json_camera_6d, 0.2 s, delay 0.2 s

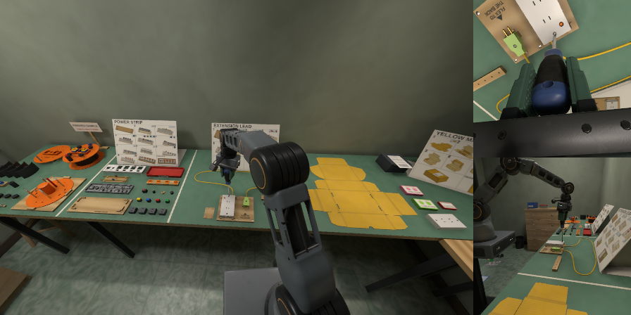R -41 77 732, -6 85 52, -92 -25 29, 31. Base. Camera 745, 0 -76 -66
{"arm": {"position": [-0.041, 0.077, 0.732], "rotation": [-0.382, 0.464, -0.799, -0.922, -0.251, 0.295], "gripper": 0.031}, "base": [0.000, 0.000, 0.000]}

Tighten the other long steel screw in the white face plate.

{"arm": {"position": [-0.041, 0.077, 0.733], "rotation": [0.513, 0.416, -0.751, -0.853, 0.344, -0.392], "gripper": 0.022}, "base": [0.000, 0.000, 0.000]}
